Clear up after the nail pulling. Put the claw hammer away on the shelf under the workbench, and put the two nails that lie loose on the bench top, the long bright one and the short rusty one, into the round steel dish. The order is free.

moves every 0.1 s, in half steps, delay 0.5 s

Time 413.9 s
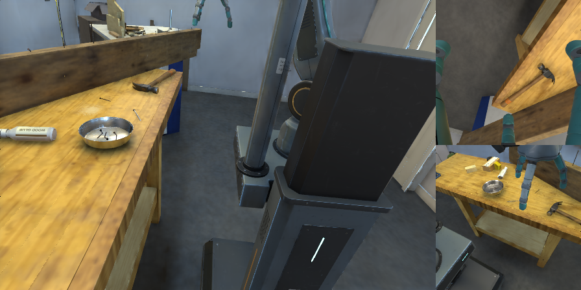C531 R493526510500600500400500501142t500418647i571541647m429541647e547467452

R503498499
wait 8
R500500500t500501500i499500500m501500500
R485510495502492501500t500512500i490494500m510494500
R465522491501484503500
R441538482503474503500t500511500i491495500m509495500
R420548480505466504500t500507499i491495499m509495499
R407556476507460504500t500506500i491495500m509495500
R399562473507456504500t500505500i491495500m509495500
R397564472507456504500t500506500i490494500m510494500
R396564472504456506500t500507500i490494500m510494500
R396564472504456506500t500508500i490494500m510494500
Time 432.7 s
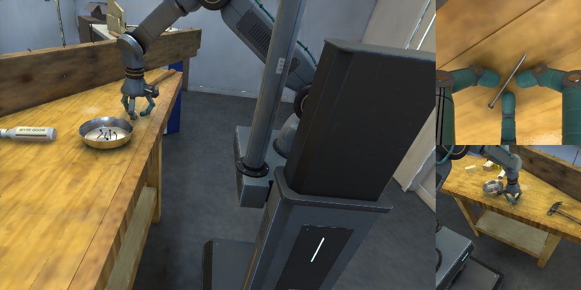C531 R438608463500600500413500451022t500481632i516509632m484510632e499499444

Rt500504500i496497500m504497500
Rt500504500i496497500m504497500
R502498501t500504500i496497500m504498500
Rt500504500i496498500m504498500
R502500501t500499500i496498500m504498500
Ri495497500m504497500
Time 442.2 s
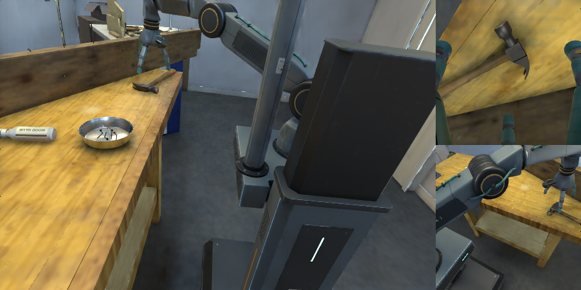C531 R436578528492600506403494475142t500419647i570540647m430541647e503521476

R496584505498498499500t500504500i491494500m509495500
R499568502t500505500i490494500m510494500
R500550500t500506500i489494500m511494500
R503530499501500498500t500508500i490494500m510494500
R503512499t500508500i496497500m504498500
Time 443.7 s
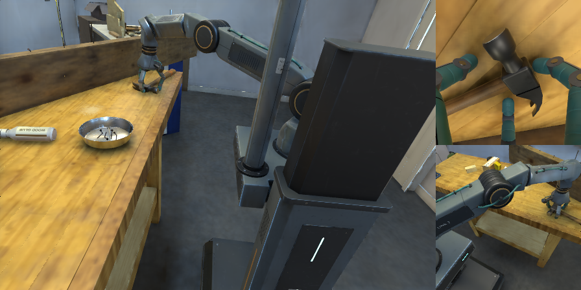C531 R433603530493600505404495474064t500454647i533519645m469518644e500533479

Rt500512500m509495500
Rt500512500m501500500
Rt500506497i487493497m512493494
Rt500517489i471483488m527484481
Rt500526481i459476476m538477466
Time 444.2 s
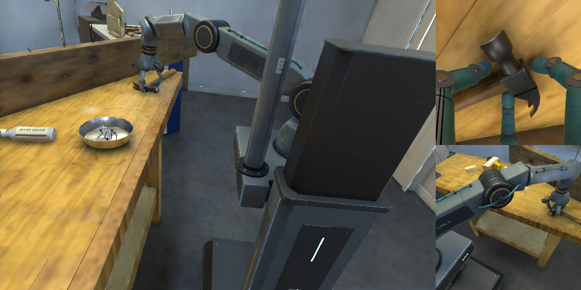C531 R433603530493600506404495474049t500470647i535520647m478513647e500533479

Rt500527482i459478476m537479467
Rt500522487i466483483m532483476
Rt500517491i472486488m527486482
hold
hold
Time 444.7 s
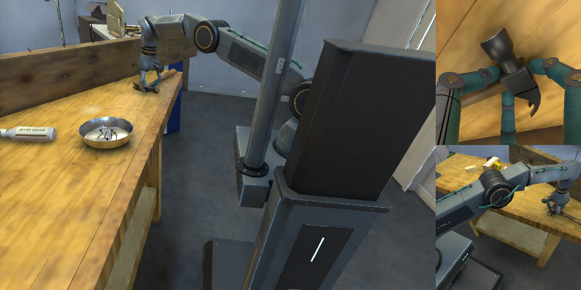C531 R433603530493600505404495474034t500480645i532517645m483509646e500533479

hold
hold
R501492496
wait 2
R503472499
R504448499502500501500
R509418497503500503500
R520404492501502503500
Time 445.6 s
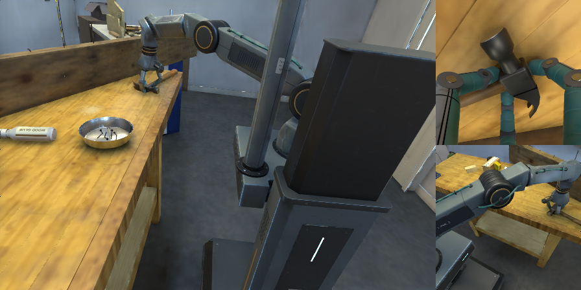C531 R433604530493600505404495474033t500480644i531517645m483508645e500533479

R550404483496504501500t500521488i468483484m531485478
R583422471488506498500t500524486i464481481m534483474
R612444461483508494500t500526484i461479477m537481470
R624464455479510493500
R626482451478510491500m536482470
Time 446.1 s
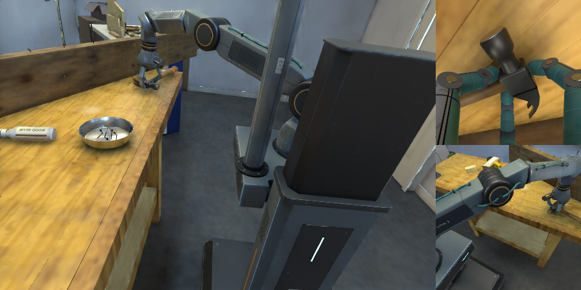C531 R433597530492600506404494474033t500480644i531517645m483508645e501530478

R624494448477510488500
R623504446477510488500
R621514445475512486500
R616526442473512485500
R609538439473512485500
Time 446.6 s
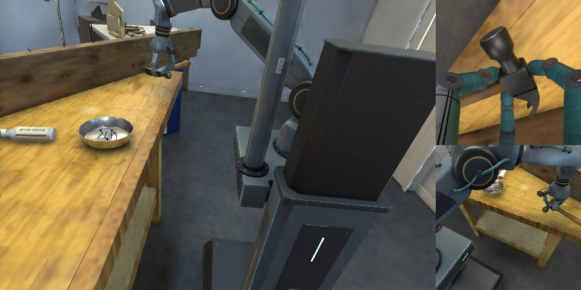C531 R450583524493600498403493479033t500481644i531517645m484507645e512504475

R597554435473512485500
R587566434474512483500
R569574437474510483500
R552574444478508484500
R535564457483506488500
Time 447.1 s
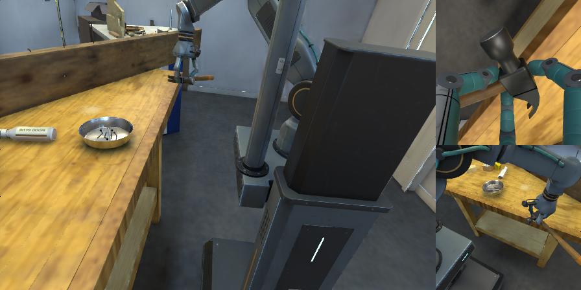C531 R476585512500598481401498488033t500481644i531517645m484507645e525490473

R521546467488504492500
R513526481493502496500
hold
hold
hold
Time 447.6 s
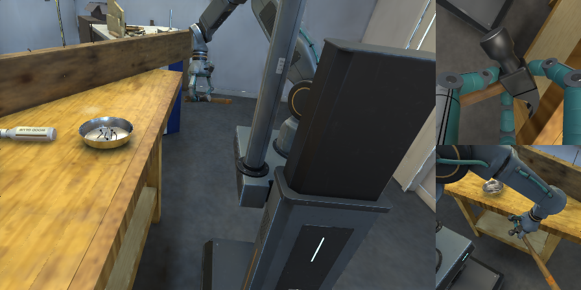C531 R493600498508592462400507495033t500481644i531517645m484507645e527491476

R501494498501500498500t499526484m536483471
hold
hold
hold
hold
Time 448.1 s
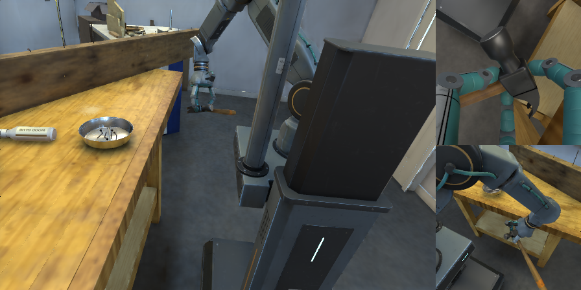C531 R495607494511589457401510496033t500481644i531517645m484507645e526495479

R502496501
R502498501
hold
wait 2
R502496501
R502498501
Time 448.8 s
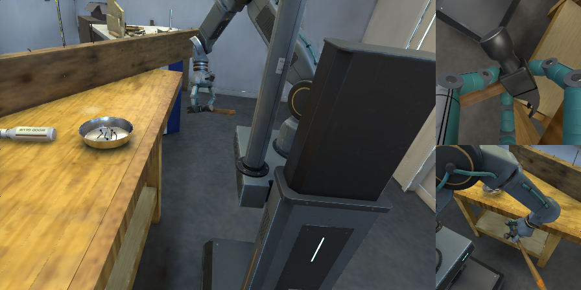C531 R495607494511589457401511496033t500481644i531517645m484508645e525495478

R502504501e500508500
R501512498t499525485i461479476m536483472e501516498
R501520498e501526498
R501528498e501532498
R502536501e501540498
R502544501e500548500
R502550501e500554500
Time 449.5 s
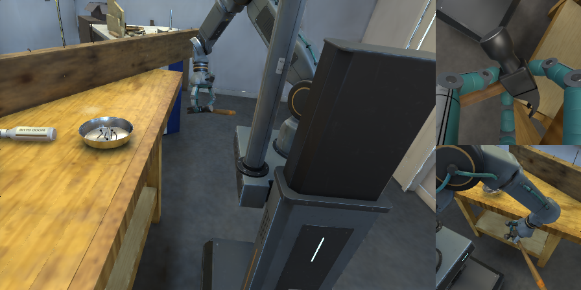C531 R495608494511589457401511496033t500481644i531517645m484508645e525496479

R503556499e499558502
R503558499e499558502
R503556499e499556502
R500550500e500552500
R500546500e500550500
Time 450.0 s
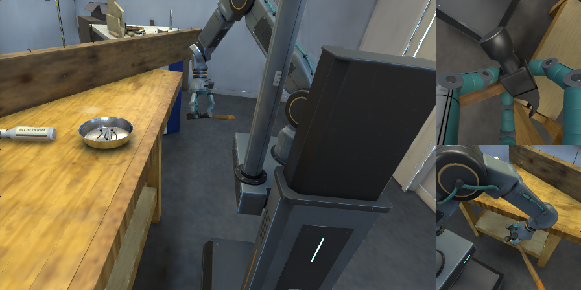C531 R495615494511589457401511496033t500481644i531517645m484508645e525503479

R500544500e501548498
R503544499e501548498
R503546499e500550500
R503546499e500550500
R502544501e501550498
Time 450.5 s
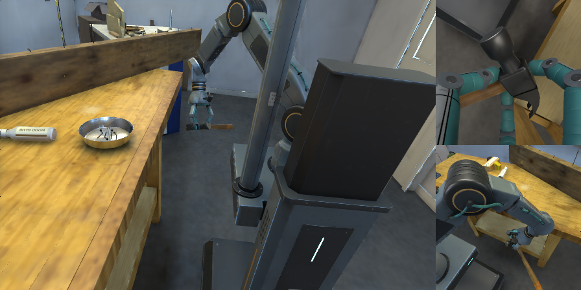C531 R495628494511589457401511496033t500481644i531517645m484508645e525516479

R502546501e501552498
R502546501e503552499
R501550498e500554500
R501548498e501552498
R501550498e500554500
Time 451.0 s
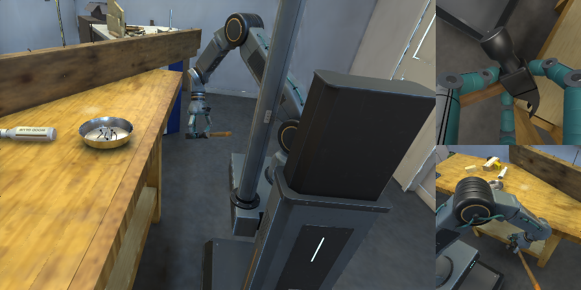C531 R495639494511589457401511496033t500481644i531517645m484508645e525526479

R502548501e500552500
R502546501e500550500
R502546501e500550500
R502546501t499525485e501550498
R500546500t499525485i462478475e503550499
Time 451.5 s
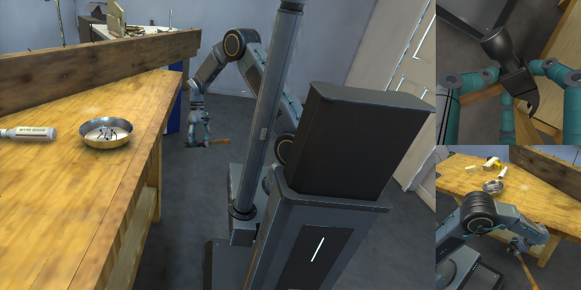C531 R495651494511589457401511496033t500481644i531517645m484508645e525538479

R500546500t499525485m537483472e501552498
R501546498t499525485e501552498
R503548499t499525485e501552498
R503550499t499525485m537483471e500552500
R502548501t499525485e500550500
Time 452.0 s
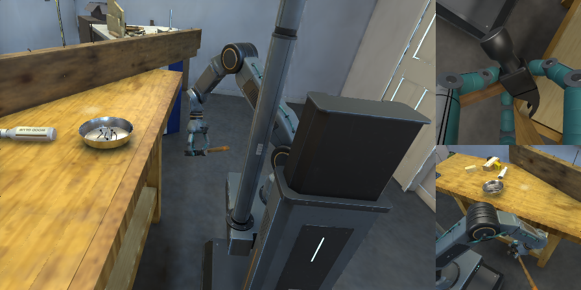C531 R495662494511589457401511496033t500481644i531517645m484508645e525549479

R502544501t499525485e500548500
R500540500t499525485e503546499
R500542500t499525485e503548499
R500546500t499525485e501552498
R502550501t499525485e500554500
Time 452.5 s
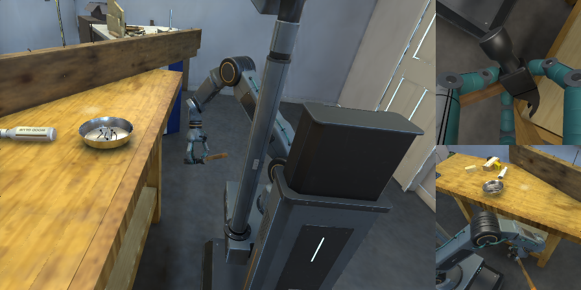C531 R495673494511589457401511496032t500481644i531517645m484508645e525561479

R502548501t499525485e501552498
R502548501t499525485i461479476e500552500
R501546498t499525485e501550498
R501548498t499525485e500552500
R501548498t499525486e501552498
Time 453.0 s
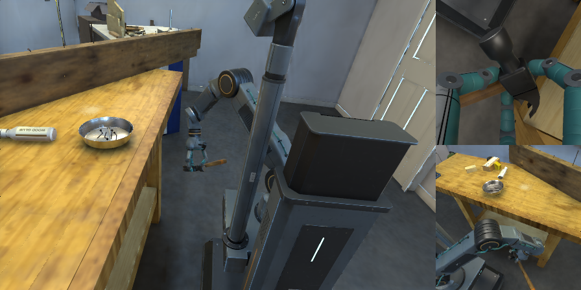C531 R495684494511589457401511496032t500481644i531517645m484508645e525571479

R502546501t499525486e503552499
R502542501t499525486e503550497
R502534501t498525485e506544496
R500528500t498525485e503536497
R500520500t498525485e501528498
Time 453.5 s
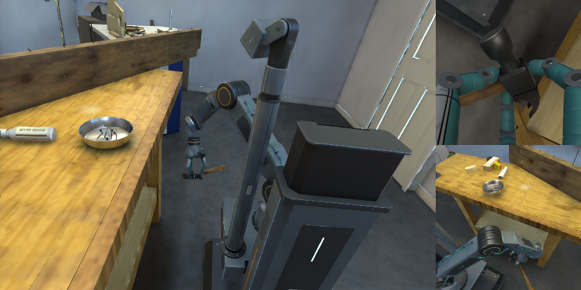C531 R495695494511589457401511496032t500481644i531517645m484508645e525583479

R500512500t498525486
Rt498525486i462479476
Rt498525486
Rt498525485
Rt498525485
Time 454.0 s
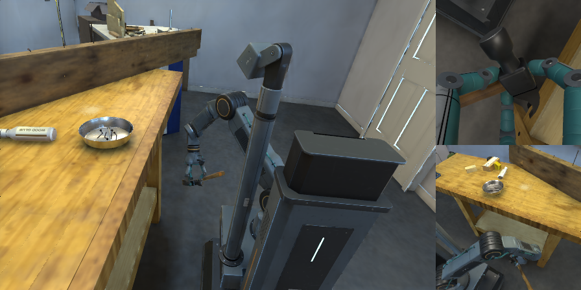C531 R495705494511589456401511497033t500481644i531517645m484508645e525593479

Rt498525485
Rt498525486
Rt498525486
R489504496t498525485
R472518489501500498500t498525485m537482470
R446536478499500496500t498525485
R423552470498500493500t498525486
R406562465498500493500t498525486
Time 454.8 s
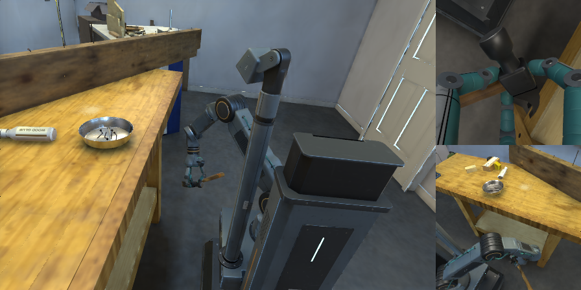C531 R495707494511589457401511496033t500480644i531517645m484508645e525595479

R396566464498500493500t498525486
R388564463500502494500t498525485
R384562462500502494500t498525485i462480476
R380556460502500494500t498525485
R380550456504500495500t498525486
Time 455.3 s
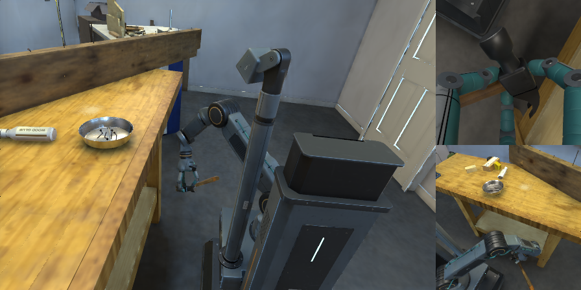C531 R486714490514589456401513496033t500480644i531517645m484507645e519601479

R377540451509500497500t498525485
R377528445513500500500t498525485
R378514436518498502500t498525485
R380502431522498505500t498525485
R382492425525498508500t498525485
